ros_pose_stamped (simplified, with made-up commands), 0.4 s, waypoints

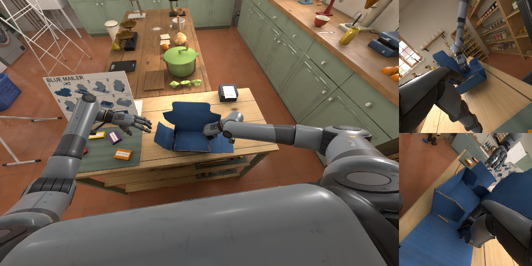R 491 -122 799, 13 -3 -99, 24 97 0, 0, tips 16 36 123, 24 48 124, 6 51 124, -13 53 120. L 527 254 896, -4 -32 -95, 8 94 -32, 96, tips 17 13 122, 29 -106 124, 6 -107 125, -18 -106 121. Head -8 59. Camera 114 -9 1493, 51 -7 -85, -14 -99 0
right_pose: {position: {x: 0.4911, y: -0.1224, z: 0.7993}, orientation: {x: 0.122, y: 0.990, z: -0.009, w: 0.065}}
right_gripper: {position: 0.0000}
right_thumb: {thumb_x: 0.0161, thumb_y: 0.0361, thumb_z: 0.1230}
right_index: {index_x: 0.0235, index_y: 0.0479, index_z: 0.1239}
right_middle: {middle_x: 0.0056, middle_y: 0.0506, middle_z: 0.1239}
right_ring: {ring_x: -0.0131, ring_y: 0.0528, ring_z: 0.1200}
left_pose: {position: {x: 0.5274, y: 0.2539, z: 0.8963}, orientation: {x: -0.043, y: -0.986, z: 0.161, w: 0.012}}
left_gripper: {position: 0.0960}
left_thumb: {thumb_x: 0.0172, thumb_y: 0.0131, thumb_z: 0.1218}
left_index: {index_x: 0.0290, index_y: -0.1058, index_z: 0.1235}
left_middle: {middle_x: 0.0056, middle_y: -0.1069, middle_z: 0.1247}
left_ring: {ring_x: -0.0179, ring_y: -0.1063, ring_z: 0.1212}
head: {pan: -0.140, tilt: 1.027}

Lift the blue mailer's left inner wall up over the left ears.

right_pose: {position: {x: 0.4904, y: -0.1264, z: 0.7873}, orientation: {x: 0.128, y: 0.990, z: -0.011, w: 0.061}}
right_thumb: {thumb_x: 0.0227, thumb_y: 0.0739, thumb_z: 0.1023}
right_index: {index_x: 0.0217, index_y: 0.0264, index_z: 0.1120}
right_middle: {middle_x: 0.0056, middle_y: 0.0392, middle_z: 0.1174}
right_ring: {ring_x: -0.0133, ring_y: 0.0492, ring_z: 0.1185}
left_pose: {position: {x: 0.5262, y: 0.2438, z: 0.8663}, orientation: {x: -0.042, y: -0.986, z: 0.160, w: 0.013}}
left_gripper: {position: 0.0717}
left_thumb: {thumb_x: 0.0172, thumb_y: -0.0029, thumb_z: 0.1234}
left_index: {index_x: 0.0274, index_y: -0.0873, index_z: 0.1246}
left_middle: {middle_x: 0.0056, middle_y: -0.0914, middle_z: 0.1247}
left_ring: {ring_x: -0.0166, ring_y: -0.0917, ring_z: 0.1212}
